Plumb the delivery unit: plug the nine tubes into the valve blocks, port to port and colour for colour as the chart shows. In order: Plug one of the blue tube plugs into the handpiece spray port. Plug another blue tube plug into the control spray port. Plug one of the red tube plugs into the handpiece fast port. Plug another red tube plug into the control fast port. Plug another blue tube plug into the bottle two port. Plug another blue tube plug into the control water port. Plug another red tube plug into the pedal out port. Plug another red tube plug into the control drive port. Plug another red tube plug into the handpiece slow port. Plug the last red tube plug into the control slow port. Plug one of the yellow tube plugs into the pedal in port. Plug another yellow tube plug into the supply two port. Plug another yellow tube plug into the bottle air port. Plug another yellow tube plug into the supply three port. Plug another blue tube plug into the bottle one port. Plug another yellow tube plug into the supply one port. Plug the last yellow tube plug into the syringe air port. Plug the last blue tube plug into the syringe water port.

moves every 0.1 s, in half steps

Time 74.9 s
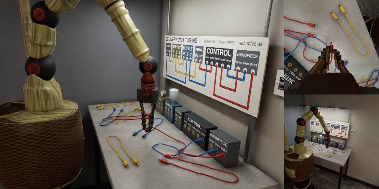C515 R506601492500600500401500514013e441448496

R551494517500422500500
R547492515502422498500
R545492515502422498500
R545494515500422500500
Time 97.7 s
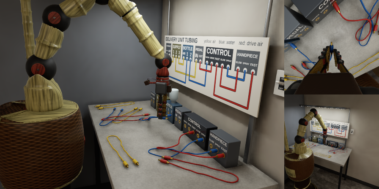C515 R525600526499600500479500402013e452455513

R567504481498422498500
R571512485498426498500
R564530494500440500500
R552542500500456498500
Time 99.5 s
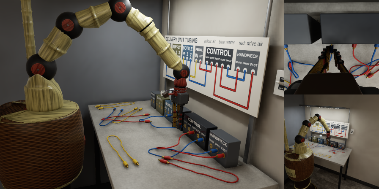C515 R545613527498600499535500406013e470472514

R508496503
R512496503
R514492505
R514494505
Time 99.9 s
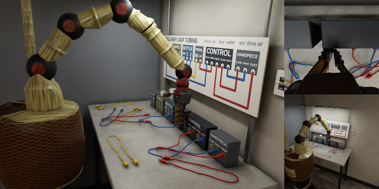C515 R548613528498600499535500406013e471473515

R517494507
R523494508
R527494508
R525496508
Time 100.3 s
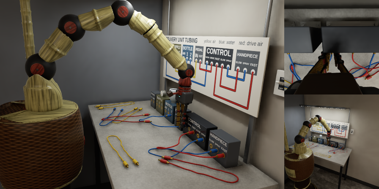C515 R550613528496600499535500406013e473476515

R514496505
R506496502
R496496500
R496496498
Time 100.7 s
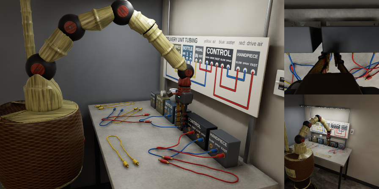C515 R550613528498600499535500406013e473476515

hold
R496496500
hold
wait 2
R496496500500500500511
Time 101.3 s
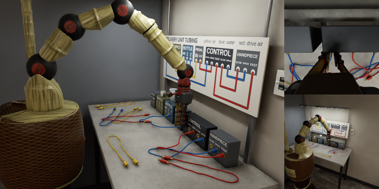C515 R550613528498600499535500406013e472475515

hold
hold
hold
hold
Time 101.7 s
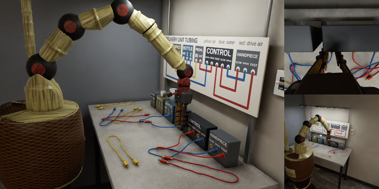C515 R550613529498600499535500406024e472474515

hold
R498486498
R494466496
R484450495
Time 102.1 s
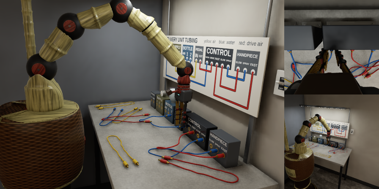C515 R549609528499600499535500406024e471473515

R467444492
R457452509
R452468537
R451484570
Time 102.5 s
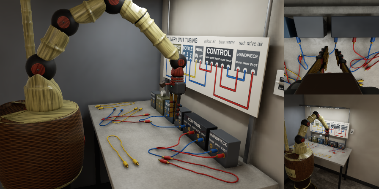C515 R540601533499600499535500406024e463464516

R452490588
R453492597500502500500
R453492597
R453494597502502500500
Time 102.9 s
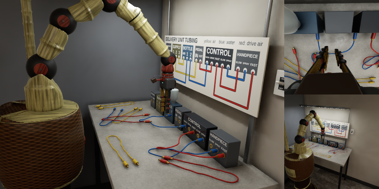C515 R531600553499600499534499406024e457461525

R454496595
R454500595502502500500
R454502595502502500500
R454506595502502500500
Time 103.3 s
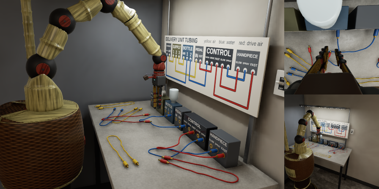C515 R521601574500600499533499405024e452461536

R454508595
R454510593502502500500
R456512591
R461512579
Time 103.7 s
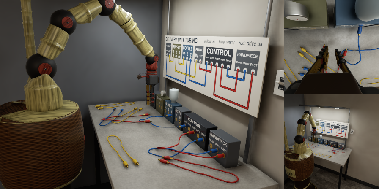C515 R512604595500600499532499405024e449464546

R470510562
R481506539
R491502517
hold
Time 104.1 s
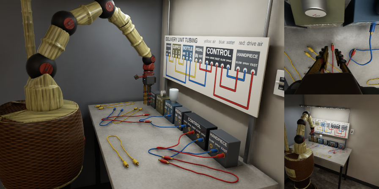C515 R508606602500600499532499405024e447466552

Re511498507
R498496496502500500500
hold
hold
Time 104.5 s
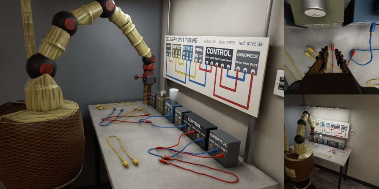C515 R508606602500600500532500405024e448465552

R492510495
R483528489
R477548486
R479556487
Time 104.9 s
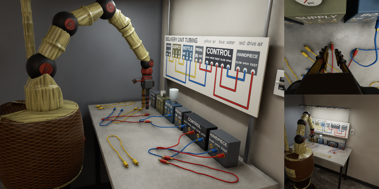C515 R505613600500600500532500405024e448467553

R483554489
R492542495
R496532496
R498522496
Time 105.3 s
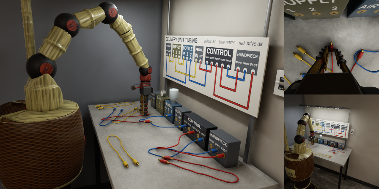C515 R504623599500600500532500405024e451473555

R498508498
hold
hold
R500496498500500500476
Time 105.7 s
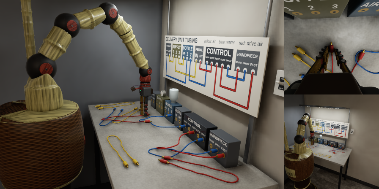C515 R503624599500600500532500405024e451473556

hold
hold
hold
hold
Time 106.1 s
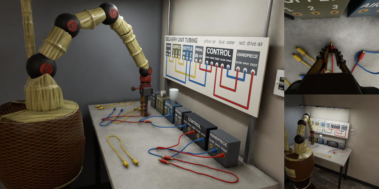C515 R504624600500600500532500405019e451474556

hold
hold
hold
hold
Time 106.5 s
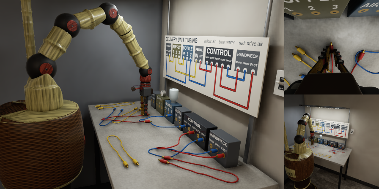C515 R504624600500600500532500405013e451474556

hold
hold
hold
R498476496
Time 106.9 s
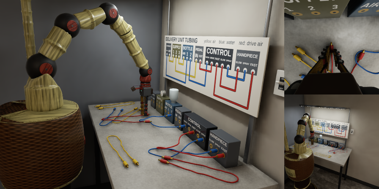C515 R504623599500600500532500405013e451474556

R498452496
R500424496
R501412490
R512416467500500500500
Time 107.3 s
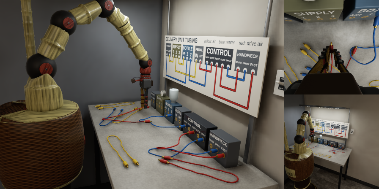C515 R504608598501600500532500405013e447465551

R524432440
R534460415
R541480403500500500500
R543492399
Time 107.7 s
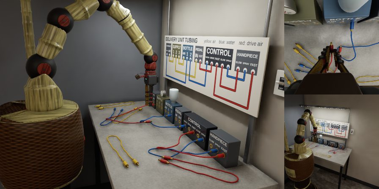C515 R512601581500600501532501405013e447459541

R541492401
R541492401
R541492399498500498500
R541494399
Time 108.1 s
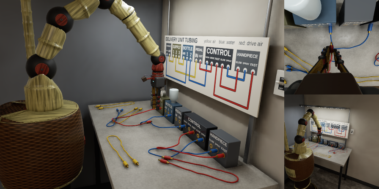C515 R521600560501600501532501405013e451457530

R541494399500498498500
R546504405
R548516414498500498500
R546536447
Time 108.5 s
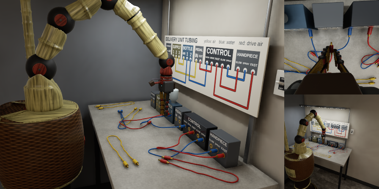C515 R531603541501600501532501405013e456459521

R541546481
R532546502
R525536508500500496500
R519522507
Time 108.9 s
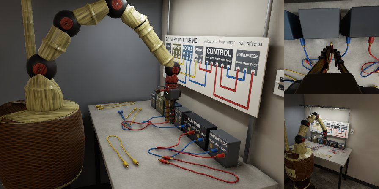C515 R538612541502600500532500405013e464467521

R514512505
R508504501
hold
hold
hold
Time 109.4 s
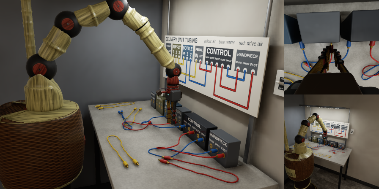C515 R540614542502600501532500405013e466470522

hold
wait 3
R504496502500498502500
R510494503
R514492505498500502500
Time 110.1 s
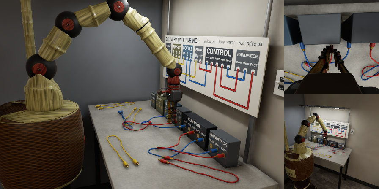C515 R541614542501600501533500406013e467471522

R516492505
R516494505500500500500
R516496505
R522496506
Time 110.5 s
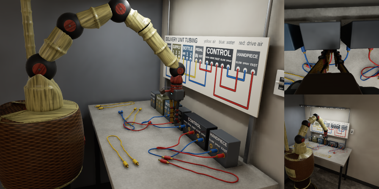C515 R544613543500600500533500405013e469473523

R525498508
R524498506
R514498503
R506498502
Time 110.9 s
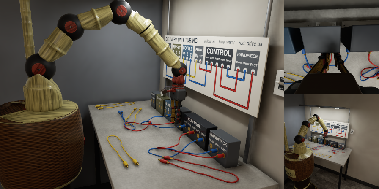C515 R545613544498600499533500406013e470475523

R496498498
hold
R496498498
hold
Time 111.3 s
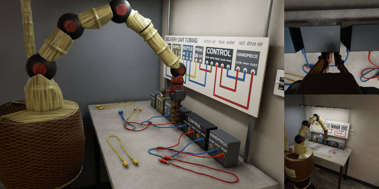C515 R545613544500600500533500405013e469473523

hold
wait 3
R496496498500500500511
hold
hold
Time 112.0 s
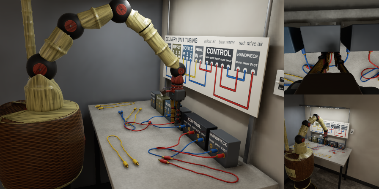C515 R545613544501600500533500405013e469473523

hold
hold
hold
R500498498
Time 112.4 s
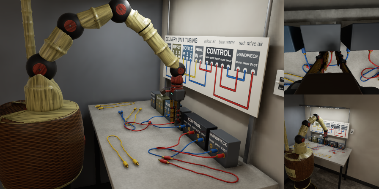C515 R545613544501600500533500405024e469473523

hold
R498488498
R494470496
R483452493
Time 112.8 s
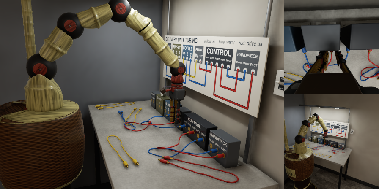C515 R544611544500600500533500405024e468471523

R469444490
R454450501500492500500
R441468522500476500500
R435486543500458502500
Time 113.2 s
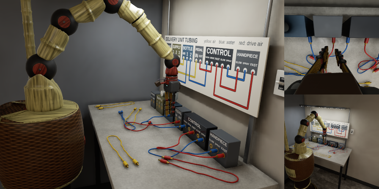C515 R536602545501600500540500408024e459462522

R435494553500442502500
R442498556500432502500
R444502556500430502500
R444506554500432502500
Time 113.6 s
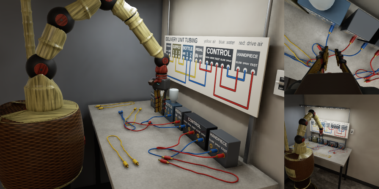C515 R523602556500600500577500436024e453459528

R442510554500436500500
R447512550500448500500
R455510541500466500500
R472506526502482502500
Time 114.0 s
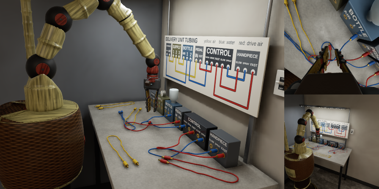C515 R512605567500600499595499470024e448458534

R487502509502492502500
hold
hold
hold
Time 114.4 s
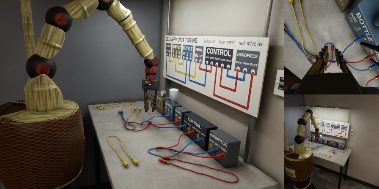C515 R511605569500600500596500473024e448458534

hold
R495508486500500500497
R492524472
R489540459500500498500
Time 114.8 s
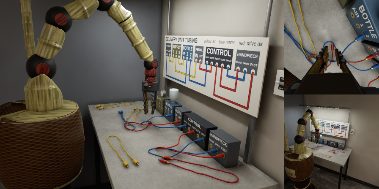C515 R510609565499600500596501473023e449459534

R489546455
R490546465
R495542478
R495532490
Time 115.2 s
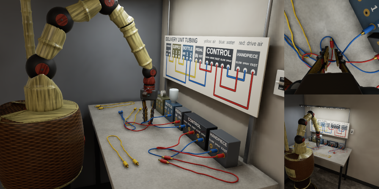C515 R508619559500600500596500473021e453463533

R498524496
R500514500
R500510502
R502504506
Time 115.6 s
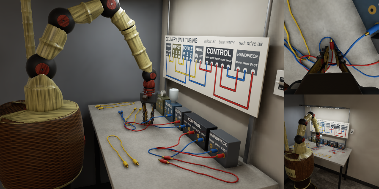C515 R508623560500600500596500473021e455466534

R503500510
R505496512
R505496510
hold
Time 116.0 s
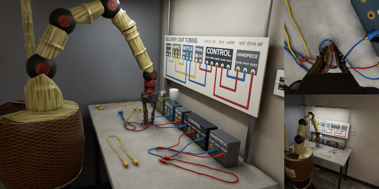C515 R510623562500600500596500473021e456467535

R500496500
R498496498
hold
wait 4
R502498498
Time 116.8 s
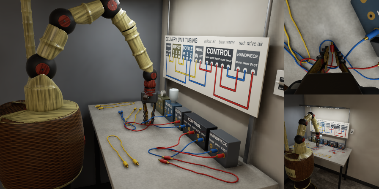C515 R509623562500600500596500473021e455467535

R504500498500500500479
hold
hold
hold
